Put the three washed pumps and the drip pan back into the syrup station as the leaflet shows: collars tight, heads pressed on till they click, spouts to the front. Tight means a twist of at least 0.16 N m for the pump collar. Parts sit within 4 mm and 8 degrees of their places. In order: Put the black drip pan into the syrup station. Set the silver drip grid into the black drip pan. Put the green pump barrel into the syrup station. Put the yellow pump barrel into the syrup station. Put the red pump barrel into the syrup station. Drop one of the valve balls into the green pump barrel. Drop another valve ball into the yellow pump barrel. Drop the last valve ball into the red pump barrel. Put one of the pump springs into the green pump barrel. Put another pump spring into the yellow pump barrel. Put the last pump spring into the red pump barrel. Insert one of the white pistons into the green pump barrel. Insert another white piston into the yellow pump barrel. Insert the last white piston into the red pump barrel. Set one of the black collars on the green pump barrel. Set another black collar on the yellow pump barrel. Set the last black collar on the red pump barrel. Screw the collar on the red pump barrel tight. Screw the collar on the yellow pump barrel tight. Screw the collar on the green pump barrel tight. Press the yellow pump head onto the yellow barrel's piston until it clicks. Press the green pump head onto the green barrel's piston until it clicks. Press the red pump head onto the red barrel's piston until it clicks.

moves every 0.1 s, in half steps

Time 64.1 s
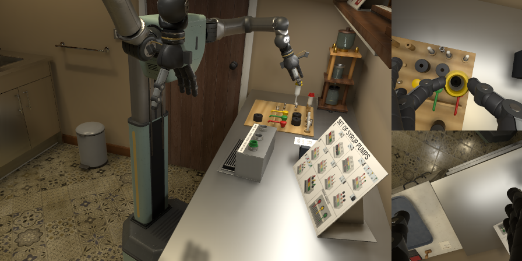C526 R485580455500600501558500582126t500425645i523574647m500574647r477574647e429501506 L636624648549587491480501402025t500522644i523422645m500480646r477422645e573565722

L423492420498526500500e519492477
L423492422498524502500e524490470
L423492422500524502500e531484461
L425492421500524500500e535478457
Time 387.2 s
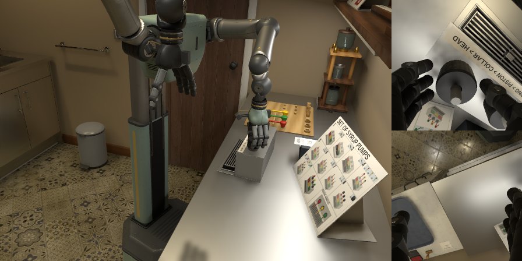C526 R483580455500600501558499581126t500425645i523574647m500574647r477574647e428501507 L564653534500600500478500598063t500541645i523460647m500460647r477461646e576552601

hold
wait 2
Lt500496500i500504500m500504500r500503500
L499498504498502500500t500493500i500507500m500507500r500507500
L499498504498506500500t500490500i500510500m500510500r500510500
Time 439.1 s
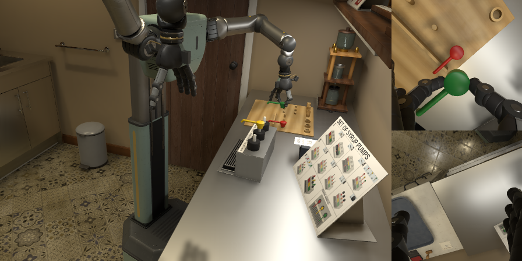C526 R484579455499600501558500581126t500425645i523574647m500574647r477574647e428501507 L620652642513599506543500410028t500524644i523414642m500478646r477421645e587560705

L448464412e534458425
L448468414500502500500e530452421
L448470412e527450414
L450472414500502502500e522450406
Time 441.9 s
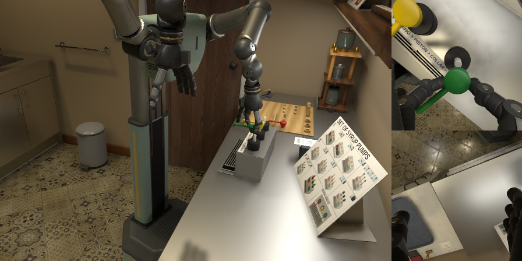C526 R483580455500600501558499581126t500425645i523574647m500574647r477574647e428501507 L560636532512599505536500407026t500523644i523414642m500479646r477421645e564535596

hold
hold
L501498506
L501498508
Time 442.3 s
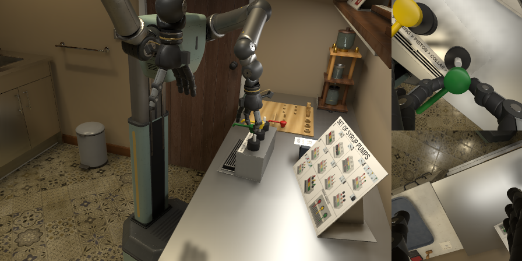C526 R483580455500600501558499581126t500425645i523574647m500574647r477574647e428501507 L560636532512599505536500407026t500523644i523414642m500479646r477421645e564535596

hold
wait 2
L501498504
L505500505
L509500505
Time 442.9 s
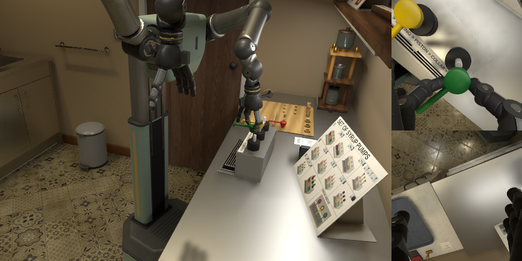C526 R483580455500600501558499581126t500425645i523574647m500574647r477574647e428501507 L560636533513599505536500407026t500523644i523414642m500479646r477421645e565535597

L511502507
L509504507
L509504505
L509504505
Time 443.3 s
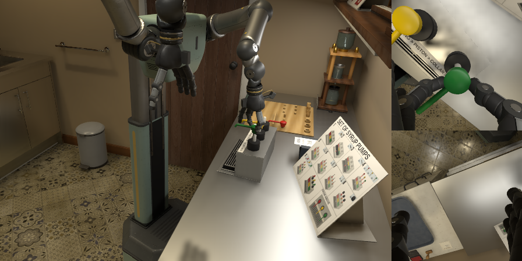C526 R483580455500600501558499581126t500425645i523574647m500574647r477574647e428501507 L562637533512599505536500407026t500523644i523414642m500479646r477421645e566536597

L505506505
L501508504
L498510502
L498510502
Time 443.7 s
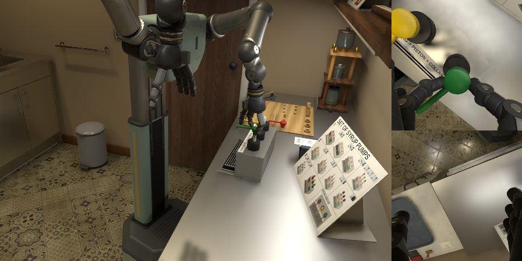C526 R483580455500600501558499581126t500425645i523574647m500574647r477574647e428501507 L563639533513599505536500407026t500523644i523414642m500479646r477421645e566537597

L499510504
L499508504
L499510504
L501510504
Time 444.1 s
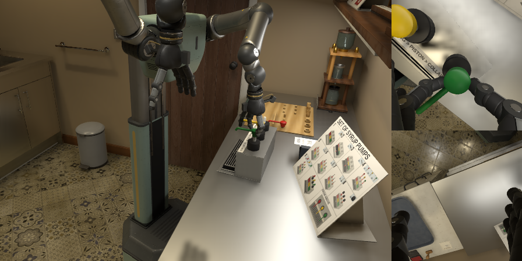C526 R483580455500600501558499581126t500425645i523574647m500574647r477574647e428501507 L563642533512599505536500407026t500523644i523414642m500479646r477421645e567538596

L501508504
hold
hold
L501508504t500470486i500499499m500543474r500499500
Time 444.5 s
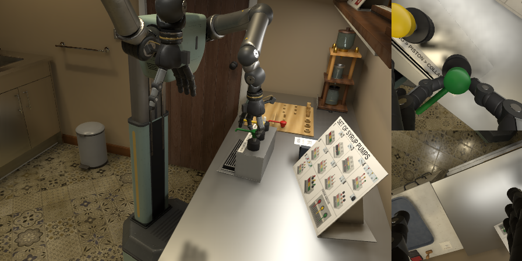C526 R483580455500600501558499581126t500425645i523574647m500574647r477574647e428501507 L563642533512599505536500407026t500523644i523414642m500479646r477421645e567539596

L501512504t500461477m500553459
L501516504t500460476i500500499m500554458r500501500
L501522504i500503501m500554458
L501526506i500504502
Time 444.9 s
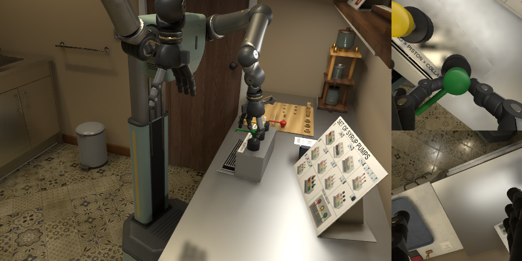C526 R483580455500600501558499581126t500425645i523574647m500574647r477574647e428501507 L563643533513599504536500407024t500521643i523415642m500479645r477422645e567540596

L501528506i500506503
L503528506
hold
L505522507i500503501m500554459
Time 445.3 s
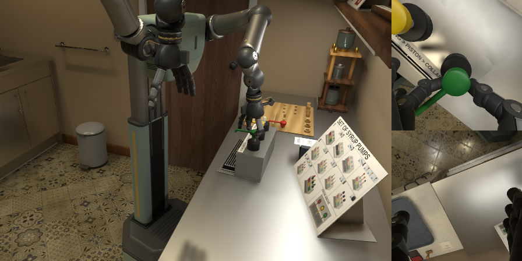C526 R483580455500600501558499581126t500425645i523574647m500574647r477574647e428501507 L562644533513599505536500407023t500520642i523420644m500479645r477422645e566541595

hold
hold
L507516507
L507512509
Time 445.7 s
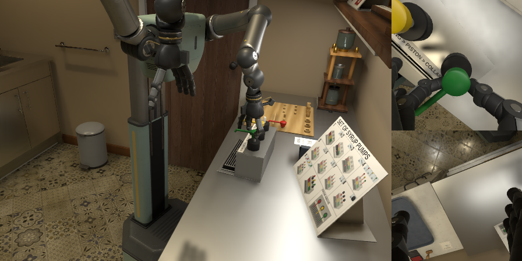C526 R483580455500600501558499581126t500425645i523574647m500574647r477574647e429501507 L562644533512599505536500407023t500520642i523422645m500479645r477422645e566541595

L507506507e496498497
L507502507
L505496507
L505492507
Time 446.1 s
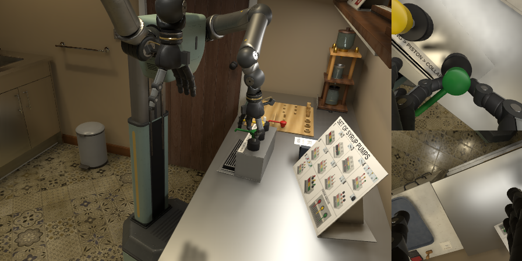C526 R483580454500600501558499581126t500425645i523574647m500574647r477574647e428501507 L562644533512599505536501407023t500521643i523422645m500480645r477422645e566539596

L507492507
hold
hold
Lt500479491m500533484
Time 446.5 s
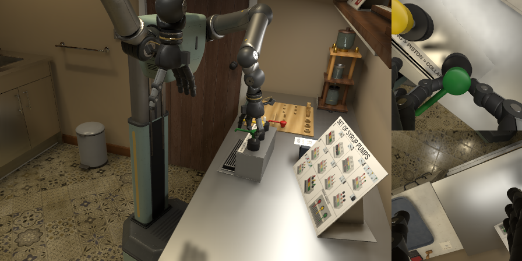C526 R483580454500600501558499581126t500425645i523574647m500574647r477574647e428501507 L562644533512599505536501407024t500521643i523422645m500480645r477422645e566539596

L507492507t500499500m500501500
L507490507t500501500m500500501
hold
L505492505t500499499m500501499
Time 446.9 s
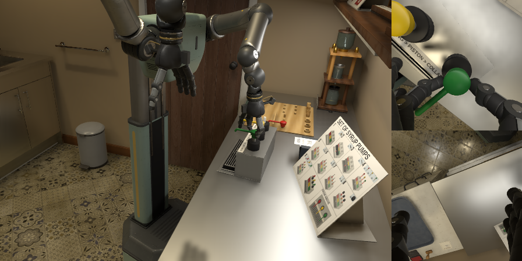C526 R483580455500600501558499581126t500425645i523574647m500574647r477574647e428501507 L563643533512599505536500407030t500524644i523422645m500477647r477422645e566538596

Lt500499499m500501499
L501494504t500503500i500498499m500497499r500498499
Lt500508500i500488494m500492499r500488494
Lt500510501i500483491m500490500r500483491
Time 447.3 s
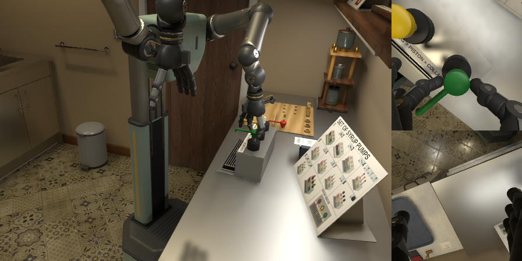C526 R483580455500600501558499581126t500425645i523574647m500574647r477574647e428501507 L563642533513599505536500407036t500527644i523419644m500474646r477419643e566538596

Lt500507501i500486492m500493501
Lt500503501i500487491m500498501r500488491
Li500491492
Li500493494
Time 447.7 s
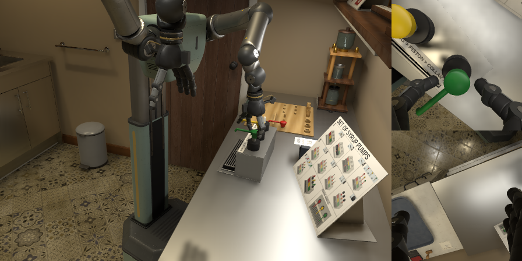C526 R483580455500600501558499581126t500425645i523574647m500574647r477574647e428501507 L563642533513599505536500407048t500534645i523401632m500468647r477404634e566538596

L498500502i500497497r500497498
Li500496496
Lr500496497
Lr500495496
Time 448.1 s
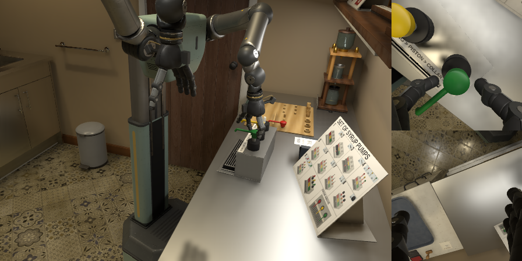C526 R483580455500600501558499581126t500425645i523574647m500574647r477574647e428501507 L563642533512599505536500407047t500533645i523401632m500468647r477400632e566538596

hold
L499486504
L499466504
L503450510500502500500
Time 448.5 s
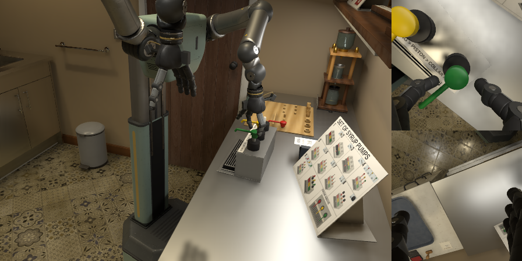C526 R483580455500600501558499581126t500425645i523574647m500574647r477574647e428501507 L563638533512599505536500407047t500533645i523401632m500468647r477398629e566536597

L509440519500506498500
L519444538500508500500
L530462560500510500500
L543482579500512500500
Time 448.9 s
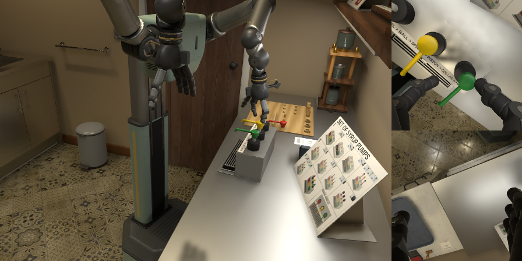C526 R483580455500600501558499581126t500425645i523574647m500574647r477574647e428501507 L568628543513599504529500404047t500533645i523401632m500468647r477397629e570528606

L549498590500514500500
L551512596500514500500e549488576
L549522596502514500500
L549526594502514500500
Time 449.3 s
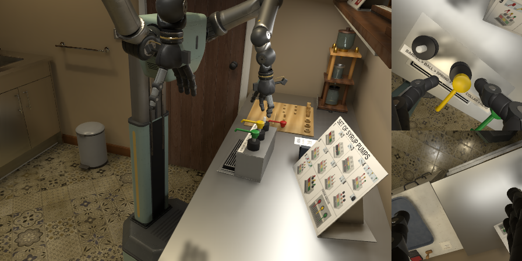C526 R484580455500600501558499581126t500425645i523574647m500574647r477574647e428501507 L579631563514599503519500402047t500533645i523401632m500468647r477397629e581525623

L549528590500516500500
L549532592500516500500
L549532592500514500500
L549532592500514500500
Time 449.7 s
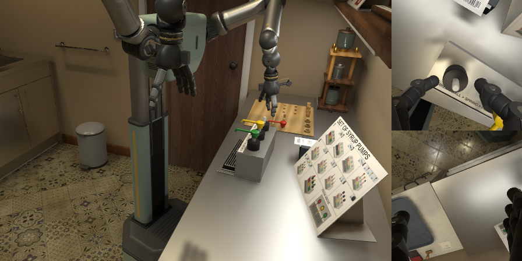C526 R483580455500600501558499581126t500425645i523574647m500574647r477574647e428501507 L590638582514599501507500400047t500533645i523401632m500468647r477397629e590528642

L549532590500514500500e530540591
L549534590500514500500e532560603
L549534590500514500500e524560602
L549534590500514500500e511552599
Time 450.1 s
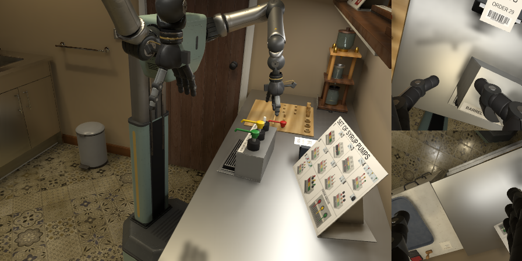C526 R483579455500600501558499581126t500425645i523574647m500574647r477574647e428501507 L601646602514599499496500400047t500533645i523401632m500468647r477397629e596538664

L549534590500514500500e503560600
L547534591500514500500e495560600
L549532590500514498500e486548593
L549532590500514498500e480548588
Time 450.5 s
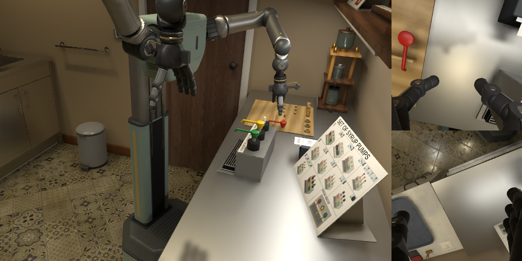C526 R483579455500600501558499581126t500425645i523574647m500574647r477574647e428501507 L612654622514599498485500401047t500533645i523401632m500468647r477397629e594550687

L548534588500514498500e475548582
L548538586500516498500e471546572
L546544587500516500500e472538560
L541550577500514500500e476538548
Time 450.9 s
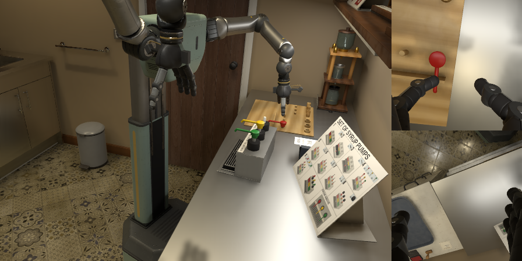C526 R484579455500600501558499581126t500425645i523574647m500574647r477574647e428501507 L622663641513599496474500403047t500533645i523401632m500468647r477397629e588560704

L532556560500512498500e484534530
L522556541500510498500
L509546521500506498500
L501530506500504500500
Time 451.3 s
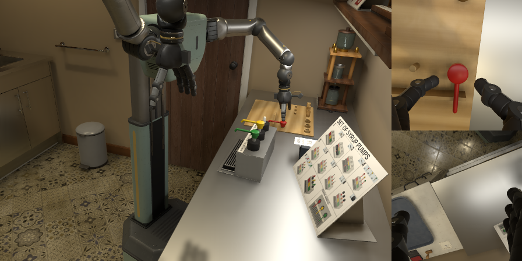C526 R484579455500600501558500581126t500425645i523574647m500574647r477574647e428501507 L626675648513599495468500405047t500533645i523401632m500468647r477397629e585565708

L498512500
hold
hold
hold
